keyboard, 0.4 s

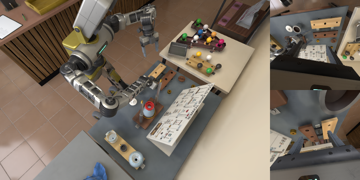R 121 924 580, 42 79 46, -74 0 67, 83. L 91 727 695, 17 94 -29, 87 -1 49, 83. Base. Camera 1729, -2 87 49, 100 2 0

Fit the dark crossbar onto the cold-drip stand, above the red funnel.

R> d38 f16 q2
